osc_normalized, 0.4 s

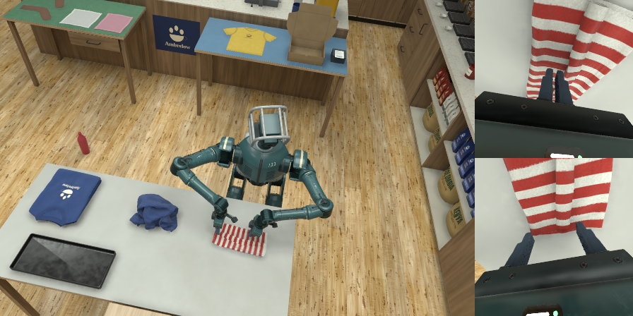R 423 -160 845, -1 0 -100, 100 -4 -1, 74. L 432 14 845, 0 -31 -95, 100 1 0, 6. Base. Camera 1462 -2 2618, -66 -7 -75, -18 98 7

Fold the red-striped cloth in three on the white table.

[0.166, 0.057, -0.004, 0.006, 0.014, -0.092, 0.06, 0.176, 0.152, 0.000, 0.217, 0.035, 0.003, 0.84, 0.000, 0.000, 0.000]
